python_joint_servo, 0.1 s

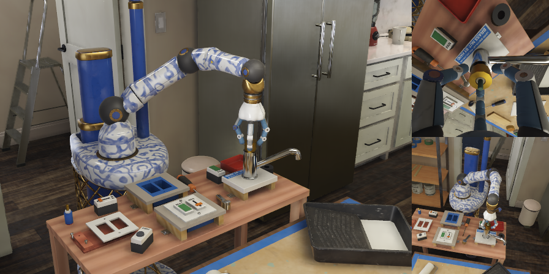R joints 100 -57 100 75 55 91 -16, 459 347 174, -1 0 -100, 91 41 -2, 49, tips 0 -33 146, 28 16 146, -28 16 147. Torso joints 518. Base. Camera 1725 -484 787, -83 43 -36, 46 89 -1
arm.servo_j([1.753, -0.993, 1.754, 1.308, 0.965, 1.581, -0.285])
arm.gripper.move(0.049)
arm.move_thumb(0.000, -0.033, 0.146)
arm.move_index(0.028, 0.016, 0.146)
arm.move_middle(-0.028, 0.016, 0.147)
torso.move(0.518)
base.move(0.000, 0.000, 0.000)

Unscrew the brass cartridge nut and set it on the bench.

arm.servo_j([1.744, -1.034, 1.689, 1.316, 1.028, 1.615, 0.168])
arm.gripper.move(0.050)
arm.move_index(0.028, 0.017, 0.146)
arm.move_middle(-0.029, 0.016, 0.147)
